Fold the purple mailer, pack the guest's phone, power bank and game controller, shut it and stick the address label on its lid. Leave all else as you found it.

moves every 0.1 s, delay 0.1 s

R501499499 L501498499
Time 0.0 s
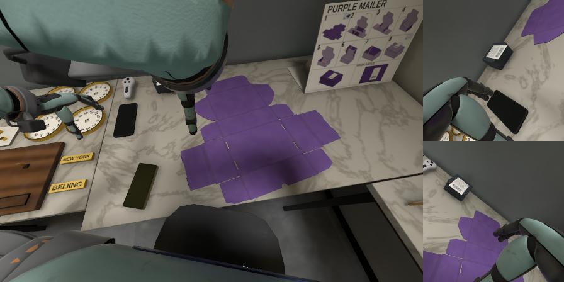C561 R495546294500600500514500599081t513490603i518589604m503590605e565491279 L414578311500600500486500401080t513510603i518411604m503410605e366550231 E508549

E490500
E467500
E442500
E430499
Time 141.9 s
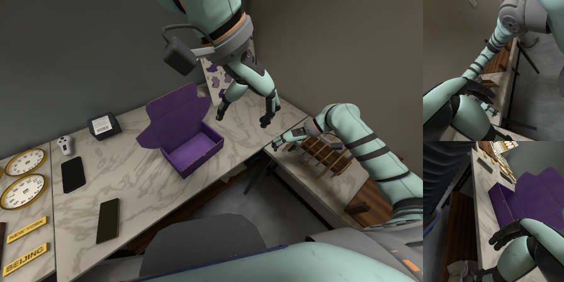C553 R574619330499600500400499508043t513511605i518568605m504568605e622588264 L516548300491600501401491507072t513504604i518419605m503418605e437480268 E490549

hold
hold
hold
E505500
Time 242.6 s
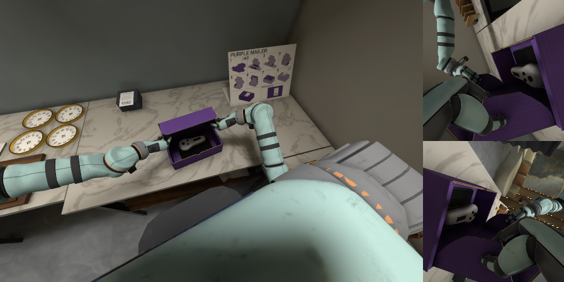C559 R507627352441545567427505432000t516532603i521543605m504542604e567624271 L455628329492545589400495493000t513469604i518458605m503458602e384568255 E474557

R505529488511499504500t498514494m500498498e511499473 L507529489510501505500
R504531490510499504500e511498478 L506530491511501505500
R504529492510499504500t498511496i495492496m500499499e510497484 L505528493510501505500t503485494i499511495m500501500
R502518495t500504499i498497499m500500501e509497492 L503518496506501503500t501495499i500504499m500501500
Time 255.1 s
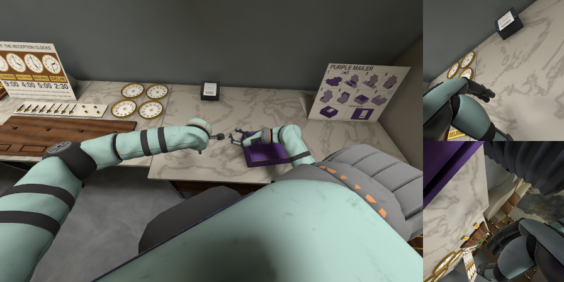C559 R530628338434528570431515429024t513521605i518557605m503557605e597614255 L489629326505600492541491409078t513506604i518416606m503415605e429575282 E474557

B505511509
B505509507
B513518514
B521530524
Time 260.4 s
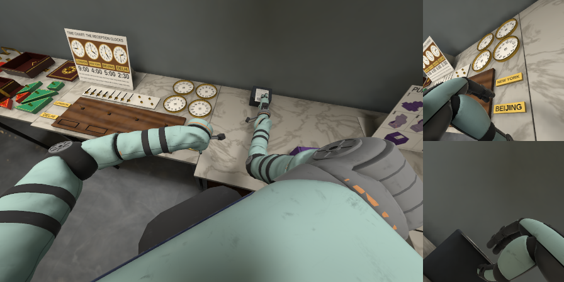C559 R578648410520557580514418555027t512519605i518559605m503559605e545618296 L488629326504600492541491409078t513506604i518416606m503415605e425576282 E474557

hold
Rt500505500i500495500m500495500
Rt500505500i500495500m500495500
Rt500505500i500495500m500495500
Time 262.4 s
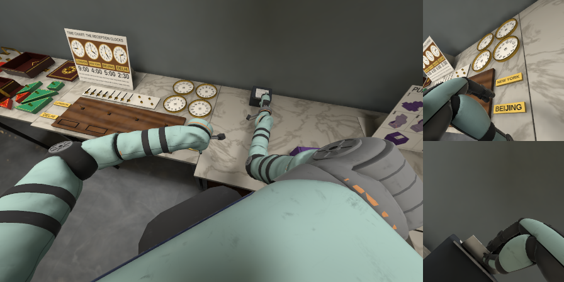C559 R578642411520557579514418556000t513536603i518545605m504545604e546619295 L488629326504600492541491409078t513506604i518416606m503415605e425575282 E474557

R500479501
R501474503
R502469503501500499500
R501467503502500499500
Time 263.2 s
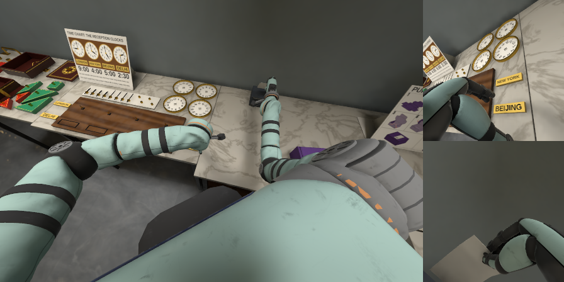C559 R579620414521556580514417554000t513536603i518544605m504545605e558620293 L488629326504600492541491409078t513506604i518416606m503415605e425576282 E474557

R500492499
hold
hold
R482498492503489499500 L484496503499513500500t500498500m500502500
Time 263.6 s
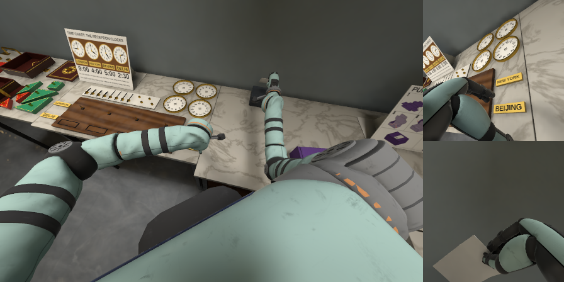C559 R579615414520554581514416553000t513536603i518544605m504545605e562619294 L488629326504600492541491409078t513506604i518416606m503415605e425576282 E474557

R465499484506479498500 L468493507498526500500i500498499m500501500
R458499480508475497500 L462492508498529500500t500491502i500503501m500503501
R456499480508474497500 L461492508498528500500t500496500i500501499m500505500
R456499480507474498500 L464493508498524500500i500500499
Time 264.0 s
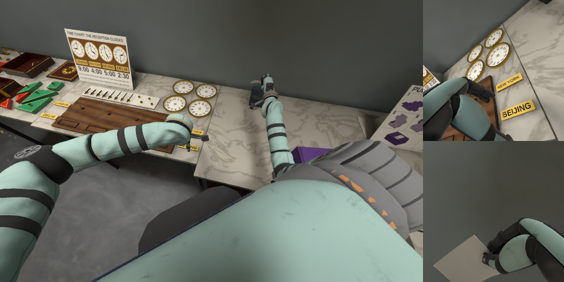C559 R566615409501548588498412548000t513536603i518544605m504545605e569620287 L476627329500599489511489401074t513503605i517418606m503416605e411573277 E474557

R456500480506475498500e508500494 L468493509499519501500i500501499m500504500
R455501479506477497500e502500496 L472494508499513501500t500499499i500504498m500505500
R454500478505479497500m500496497e502500497 L475495507499509500500t500497499m500505500
R454498477503483498500e501501497 L476496506499506500500t500496500m500505500
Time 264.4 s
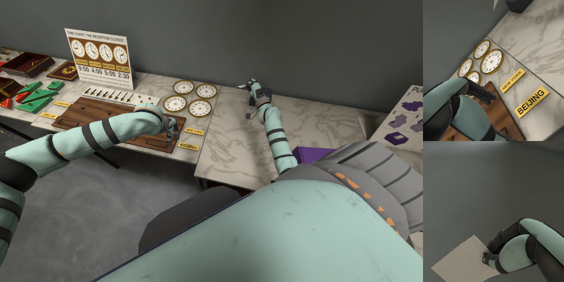C559 R543616400468539586478408534000t513536603i518544605m504545605e573620283 L461624333496599487480486403063t513500605i517424607m503423605e399568270 E474557

R453498476502486498500e500502496 L477496505499503500500t500495500i500505499m500505500
R453497476500489498500 L478495505t500494500m500505500
R453497476499492499500 L479495505i500506500m500505500
R453496475498493499500 L477494505499501501500t500495500i500505500m500505500
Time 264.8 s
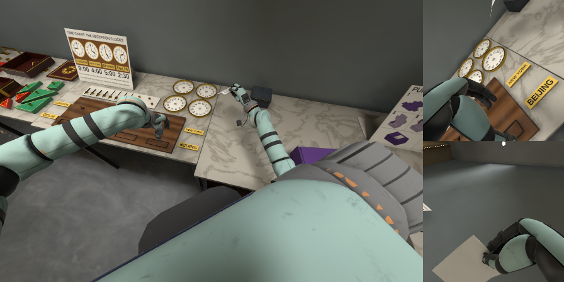C559 R522616390454540579469409528000t513536603i518544605m504545604e572621280 L451623336495599486476485404052t513494604i517429605m503429605e395566267 E474557

R454495475497493499500 L475494504499502501500t500495500i500505500m500505500
R454495476497493500500 L472493504500503500500t500495500i500505500m500505500
R454495477498493500500 L470492505500506500500t500496500i501505500m500505500
R454495477498492500500 L465491505500509500500t500496500i501505500m500505500
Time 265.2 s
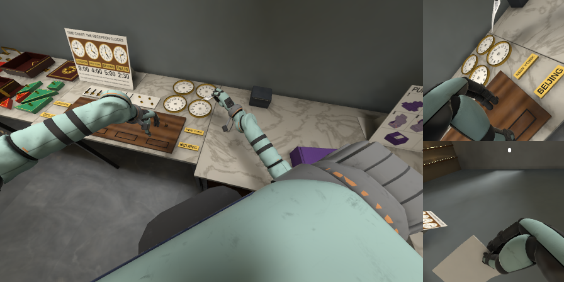C559 R501615379447543573466410528000t513536603i518544605m504545604e572621281 L439621339494599485472484405041t513488604i517435605m503435605e390564264 E474557

R454495478498491500500 L463490505500511500500t500496500
R454494479498490499500 L477493503500508500500t500496500i500502500
R454494479498489499500 Lt500497500i500502500m500502500
R455495479499488500500 Lt501490499i499507499m500504499
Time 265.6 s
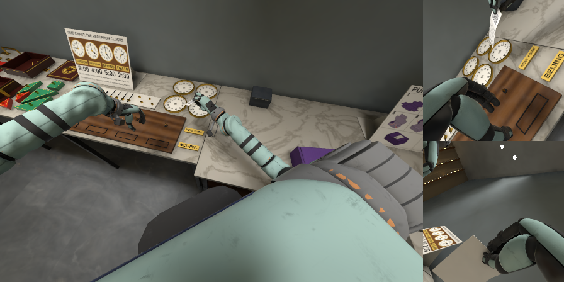C559 R483613371439545565462411526000t513536603i518544605m504545604e571620287 L428618341493599486460484410033t513485604i518439605m503439605e388563262 E474557

R455495480499487500500 L501498499t500499500i500501500m500501500
R454494480499487499500 Li500498500m500499500
R458494481499488499500
R475496488500492500500
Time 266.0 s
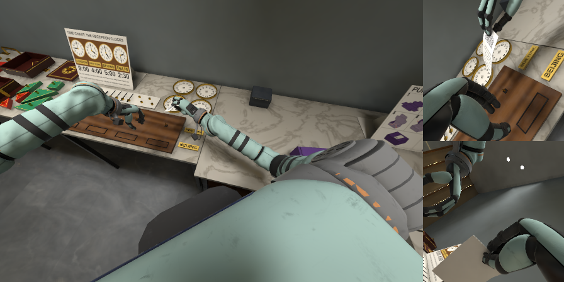C559 R459611360428547551457412520000t513536603i518544605m504545604e563616299 L427618341492599486460484410028t513481604i518440605m503440605e388563261 E474557

Lm500499500
hold
R501498499
hold
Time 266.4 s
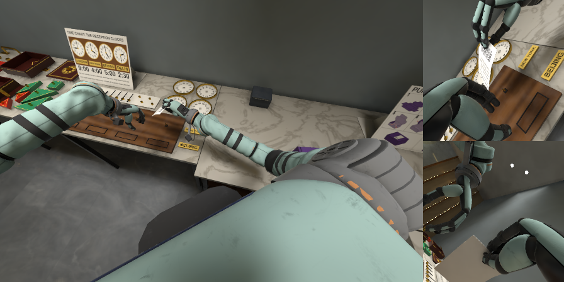C559 R455611358425547547456412518000t513536603i518544605m504545604e562616299 L427618341492599486460484410031t513482604i518439605m503439605e388563261 E474557

hold
B499499496
B496496484
B492493468
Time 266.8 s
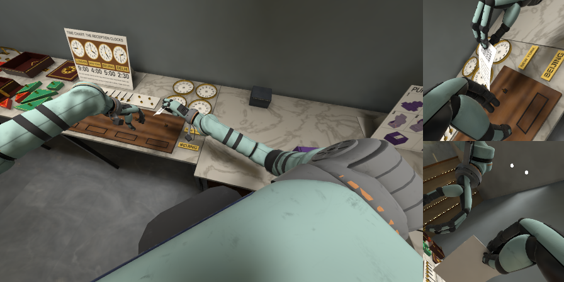C559 R455611358425547547456412518000t513536603i518544605m504545604e562616299 L427618341492599486460484410031t513482604i518439605m503439605e388563261 E474557

B489490453
B486487442
B484485436
B484485435
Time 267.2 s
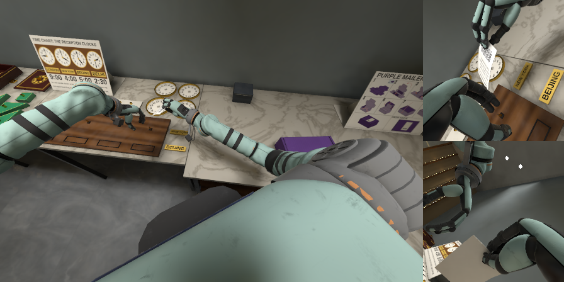C559 R455611358425547547456412518000t513536603i518544605m504545604e566616297 L428618341492599486460484410031t513482604i518439605m503439605e390562264 E474557

R500498499 B485486438
B486488446
B489491458
Rt501508497m500497499 B494494473
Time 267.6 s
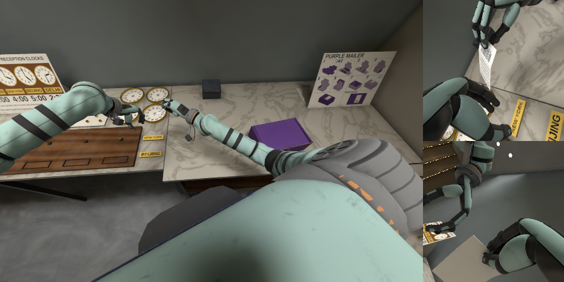C559 R455611358425546547456412518000t513536603i518544605m504545604e561616299 L427618341492599486460484410031t513482604i518439605m503439605e387563261 E474557

B498497488
B498497489
B497493476
B495488460
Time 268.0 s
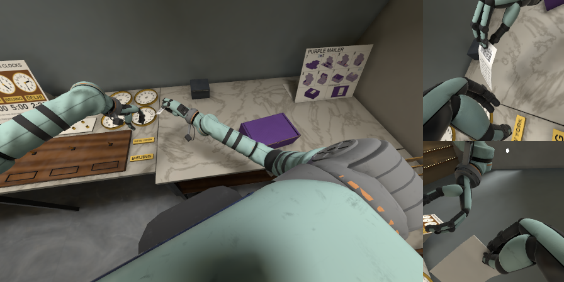C559 R455611359425547547456412518000t513536603i518544605m504545604e562616300 L427618341492599486460484410031t513482604i518439605m503439605e388563262 E474557

B492484448
B491482439
B490481435
B490481435
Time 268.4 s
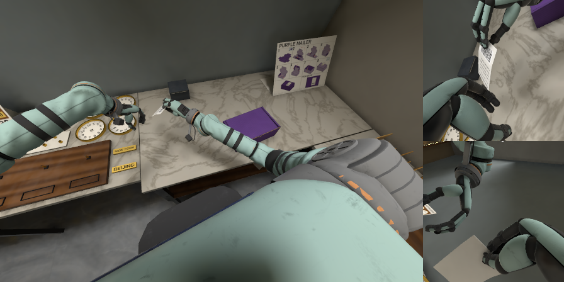C559 R455611358425546547456412518000t513536603i518544605m504545604e565616298 L428618341492599486460484410031t513482604i518439605m503439605e390562264 E474557

B492483441
L498499498 B493486452
B495490465
B497494480
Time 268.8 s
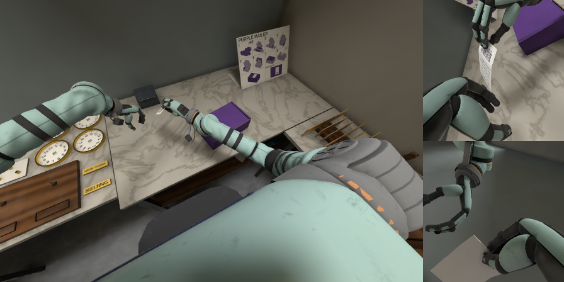C559 R455611358425546547456412518000t513536603i518544605m504545604e562616299 L427618341492599486460484410031t513482604i518439605m503439605e388563262 E474557

B499496490
B500494485
B500490469
B499485454
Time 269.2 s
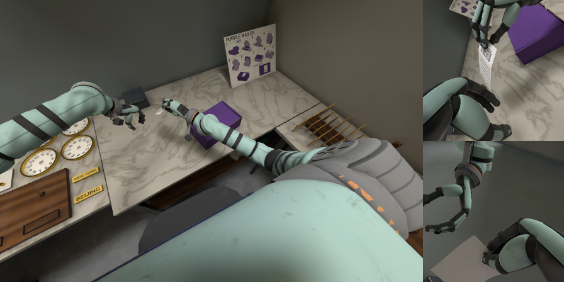C559 R455611359425547547456412518000t513536603i518544605m504545604e565616300 L428618341493599486460484410031t513482604i518439605m503439605e390563264 E474557

B499480443
B498477437
B498477435
R501498498500500500500 B499479439
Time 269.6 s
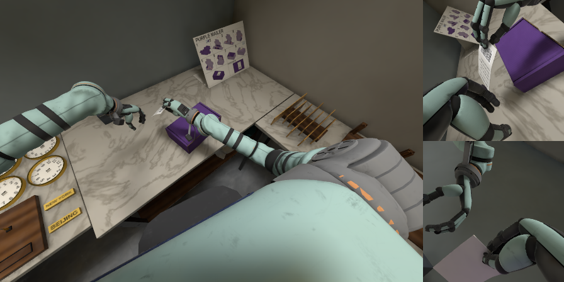C559 R455611358425547547456412518000t513536603i518544605m504545604e565616298 L428618341492599486460484410031t513482604i518439605m503439605e390562264 E474557

B499482447
R497498497 B499486458
B499491473
hold
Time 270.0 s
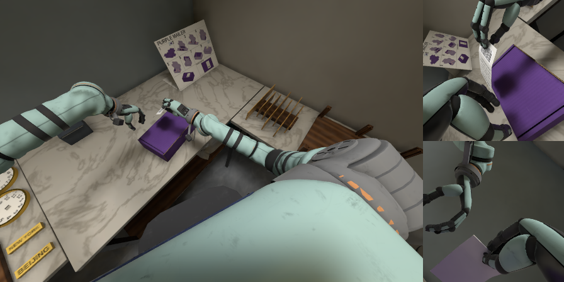C559 R455611358425547547456412518000t513536603i518544605m504545604e562616299 L427618341492599486460484410031t513482604i518439605m503439605e388563261 E474557

R498498498
hold
hold
hold
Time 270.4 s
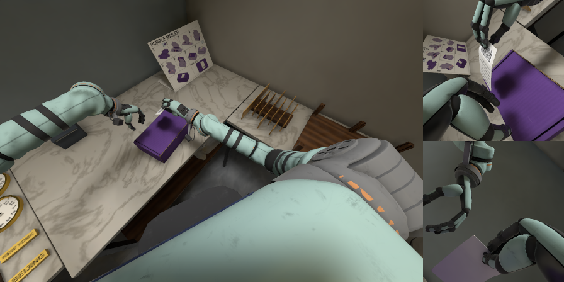C559 R455611358425547547456412518000t513536603i518544605m504545604e562616300 L427618341492599486460484410031t513482604i518439605m503439605e388563261 E474557

Rt501507498m500496498
hold
hold
hold
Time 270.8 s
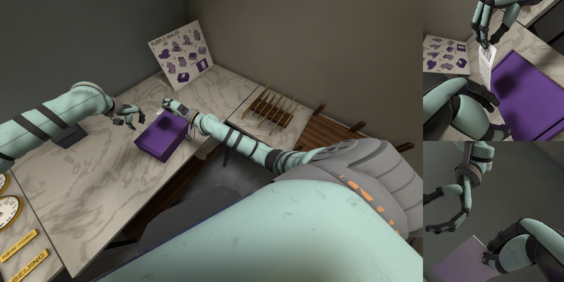C559 R455611358425547547456412518000t513536604i518544605m504545604e562616300 L427618341492599486460484410031t513482604i518439605m503439605e388563261 E474557

R496509497 L506508502
R493519496500499501500 L512518505
R496523496501499502500 L514521506
R499525496502499503500 L513519505
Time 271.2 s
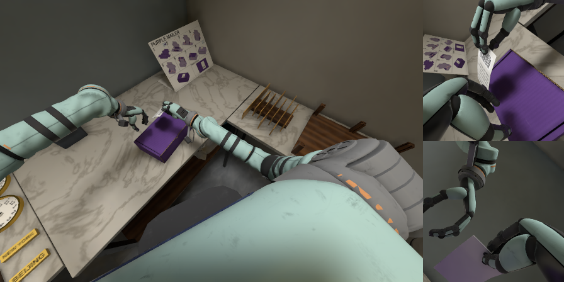C559 R453617358424546546457411517000t513536604i518544605m504545604e553622288 L431623343492599486460484410031t513482604i518439605m503439605e392567264 E474557

R502526496503499505500 L508511502
R504524496503500506500e474502479
R504519496503500505500e488500491
R505514496e496500497 L501500501
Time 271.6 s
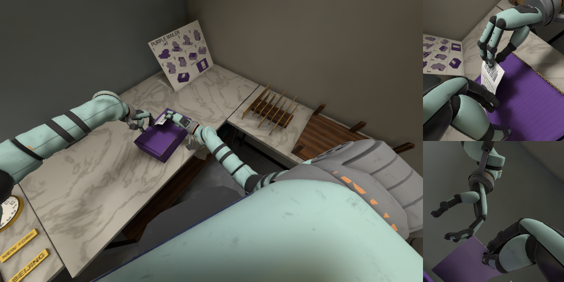C559 R454628356420538547464408513000t513536604i518544605m504545604e542623278 L433628344492599486460484410031t513482604i518439605m503439605e394569265 E474557

R505511497e500500499 L506505508
R506511497e502500501 L510511515
R506511497499500499500e505501501 L512514518
R505510497498500497500e507501502 L512514519
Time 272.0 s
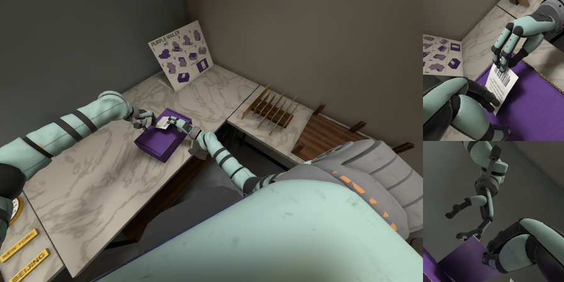C559 R456634355420537547465407512000t513536604i518544605m504545604e543624277 L436632349492599486460484410031t513482604i518439605m503439605e400572270 E474557

R505511497497500495500e510501503 L512513519
R504510497496501493500 L511512518
R503509498496501491500 L506507510
R502508498495501491500 L502502502
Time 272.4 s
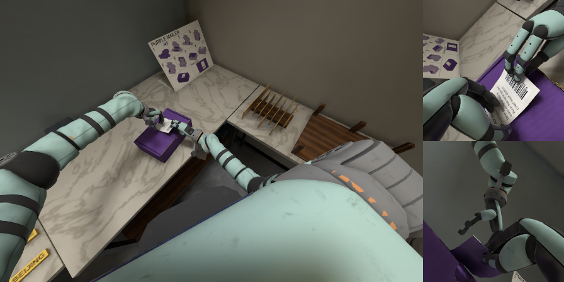C559 R457640354424546546457412517000t513536604i518544605m504545604e548624278 L441638357493599485460484410031t513482604i518439605m503439605e410574276 E474557

R501503498 L501505499
R501500498499500498500 L500509498
L500511498
Rt501506498i500494498m500497499 L500510499
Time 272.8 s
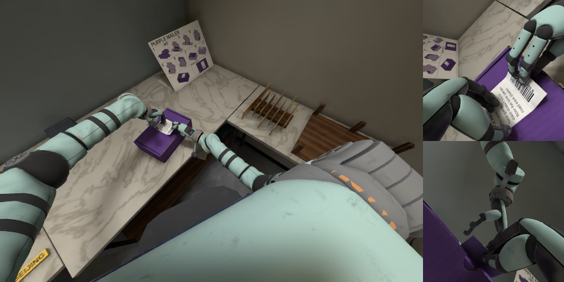C559 R458642354428553545451416521000t513536604i518544605m504545604e551624279 L441642357492599486460484410031t513482604i518439605m503439605e412576276 E474557

R500496500t500502499i500498499m500499499 L500506499
R500495499t500500499i500501500m500501500 L500504498
R500495499t500499500i500502500m500502500 Li500498501
R500495499i500503500m500503500 L500504497m500498501
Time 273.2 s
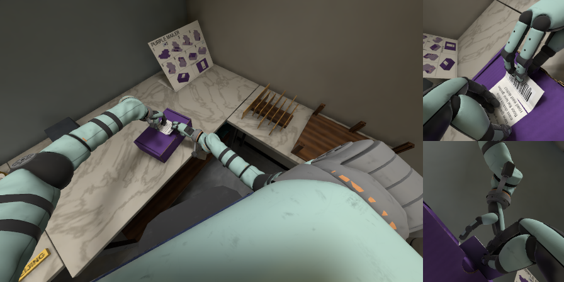C559 R458641354428553544451416521000t512533604i518544604m504545604e551624280 L441643358493599487460485410029t513482604i518441604m503441605e412577276 E474557

Rt500499499i500503500m500504500 L504504495i500497501m500497501
R501497499t500495499i500506500m500506500 L508505493
Rt500492500i500507501m500507501 L511505491i500496501m500497501
Rt501492500 L512506491i501495502
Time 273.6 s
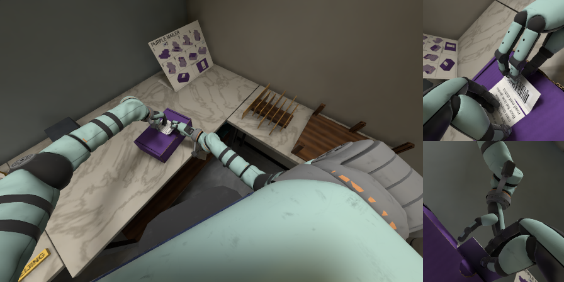C559 R458640354428553544451416521006t512530604i518548604m503549604e552624280 L442643357493599487460485409029t513482604i517442604m503440605e412577276 E474557

R504498498t501494500 L508506493i501494502m500496502
R507498496i500502500
R508498495 Li501493502
R509499495t500501499 Li501492502m500496502
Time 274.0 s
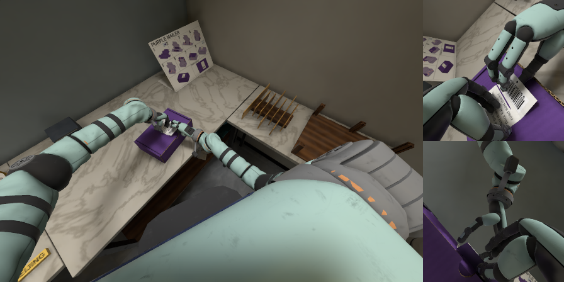C559 R459640353428553545451415521021t513520605i518554605m503554605e553624279 L446643355493599487460486409029t513482604i518442605m503440605e411578275 E474557

R510499495t500502499 Li501491501
R510498495t500503499 Li500490501
Rt500504499 L498506498m500495502
R505498498t500504499 Li499490501
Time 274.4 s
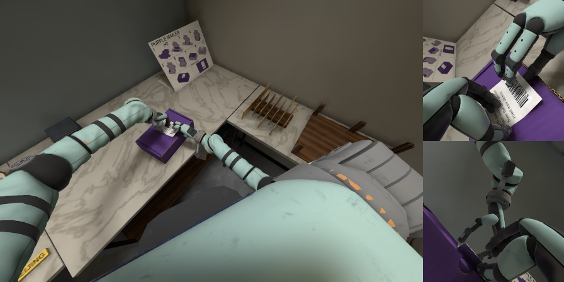C559 R462640352428553545451415521020t513521605i518554605m503554605e555624278 L446643355493599487460486410029t513482604i519442605m504440605e411578275 E474557

Rt500503500 L498506498499500501500i499489501
Lm500495502
hold
Rt499500500
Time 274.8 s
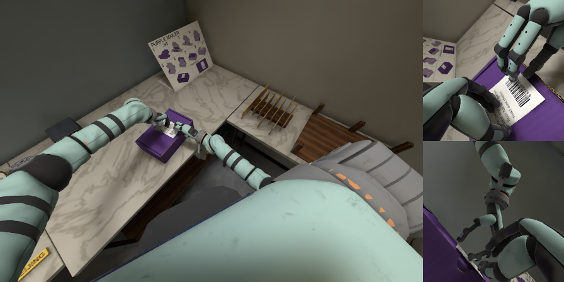C559 R462640352428553545451415521017t513525604i518554605m503554605e555624278 L445643356493599488460486410030t513482604i518440605m503439605e411578276 E474557

Li499489501
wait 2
Li499489501
R500499501
R500500502 Li499488501
hold
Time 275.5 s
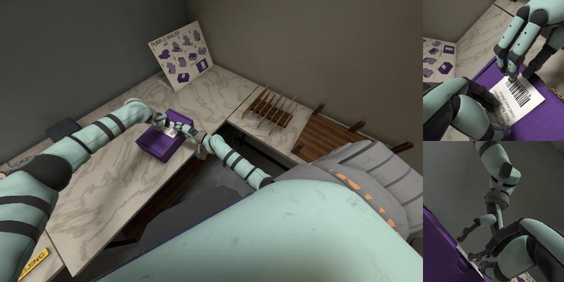C559 R463640352428553545451415521017t512524604i518554605m503554605e556624278 L445643356493599488459486410030t513482604i518440605m503439605e411578276 E474557

Lm500495501
hold
hold
R512494493500501500500
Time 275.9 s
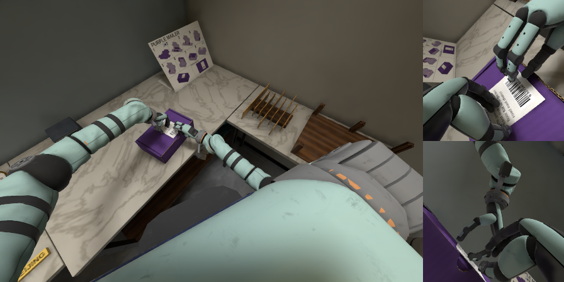C559 R463640352428553545451415521017t512524604i518554605m503554605e555624279 L445643356493599488459486410031t513482604i517439605m503439605e411578276 E474557

R524488486500502500500 L499506499i500488500
R525480486 L505506496
R522474488e539493502 L511506493
R519470489e539489509 L514506491498501501500i501490501m500497502
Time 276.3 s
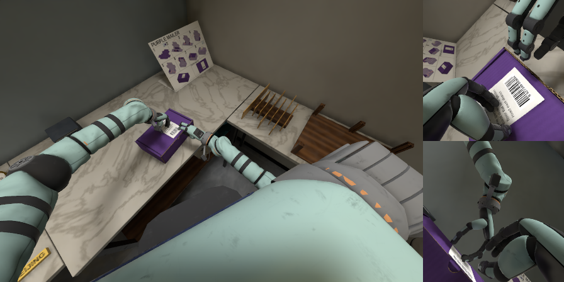C559 R472634347429553546451416522017t512524604i518554605m503554605e571623276 L447643355493599488460486409033t513483604i517436605m503437605e410578275 E474557

R518469490t500496500i500504500m500504500e536487512 L515505490i501493501
R519472489t500491500i500509500m500510500 L516505489
R518476489t500486500i500514500m500515500 L516505489498502500500i502497501m500499501
R510485493t500483500i500517500m500517500 L516505489i502499501m501499501
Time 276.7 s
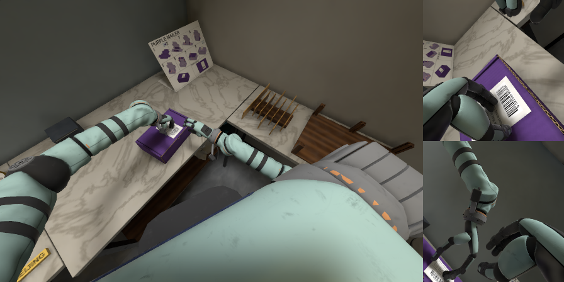C559 R479623342429553546451416522024t512521604i518558605m503558605e584618279 L452643352492599488459486410035t513483604i516432605m503437606e410578275 E474557

Rt500481500i500518500m500518500 L513505490i502501501m501500500
Rt500484500i500515500m500515500 L500504498i502502501m501500500
L486504506i502503501
L478504509i502503500
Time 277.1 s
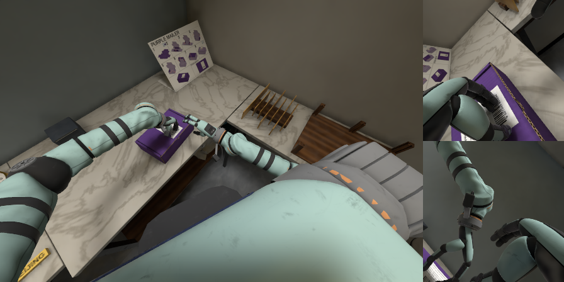C559 R481619340429553546451415522069t512499604i518581605m503580605e587616280 L455643350493599488458486411034t513483604i518434606m504437606e410578275 E474557

L475504510i500502500m500501500
L474504512i500501500m499501500
L475503512m499500500
L476503511
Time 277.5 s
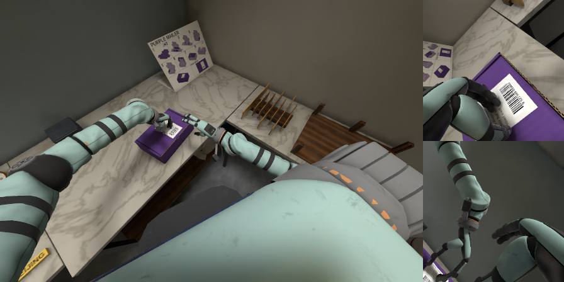C559 R481619341429553546451415522074t512496604i518583605m503583605e587616280 L446643356493599487457485411030t513483604i520440606m504440605e411578276 E474557

L478500509t500502500i499495500m499496500
L485482501i499494500m500495500
L493462492i499494500e475479495
R500498498 L497454480t500506500i499493500m500494500e466474489
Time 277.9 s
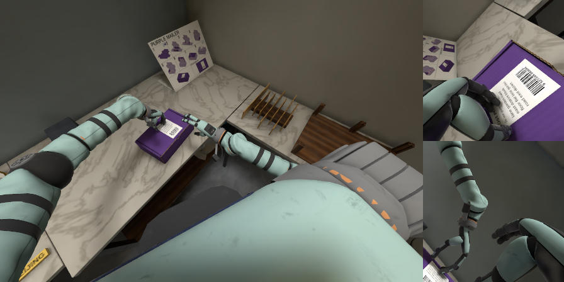C559 R482619340429553546451415522074t512496604i518583605m503583605e587616279 L439640358493599486458485411034t513484604i519437606m503437605e410576276 E474557

L498456469t500503500i499498500m500499500
L498458465t500508500i499495500m500494500
L498462467t500511500i500491500m500490500
L498477480t500512500i500489500m500489500
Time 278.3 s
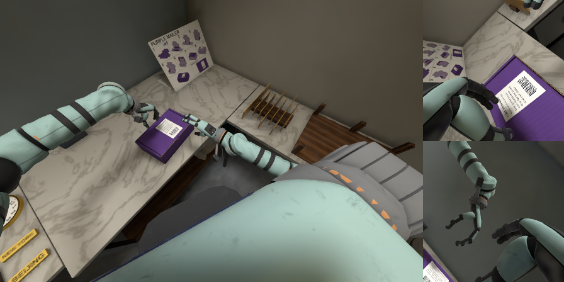C559 R482619340429553546451415522074t512496604i518583605m503583605e588616279 L438619345492599487458485410046t513490605i518431606m503431605e392563267 E474557

L499492493m500492500
hold
hold
hold
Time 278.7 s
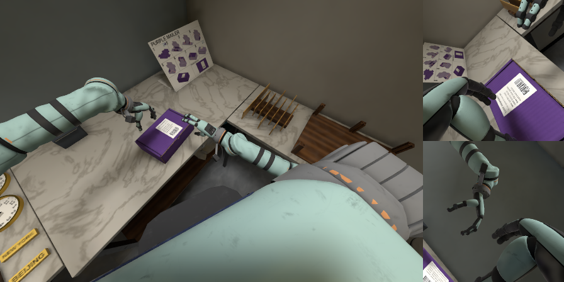C559 R482619340429553546451415522074t512496604i518583605m503583605e588616279 L438615342492599486458484411066t513500605i518421606m503422605e391562266 E474557

hold
R500498497
R501498497 L501498499
R501498498
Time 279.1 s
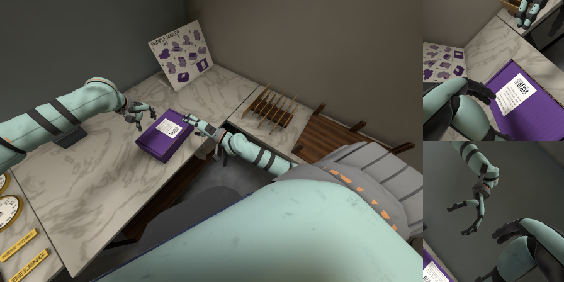C559 R482619340429553546451415522074t512496604i518583605m503583605e588616279 L438615342492599486458484411066t513500604i518421606m503421605e391562266 E474557

hold
hold
hold
hold
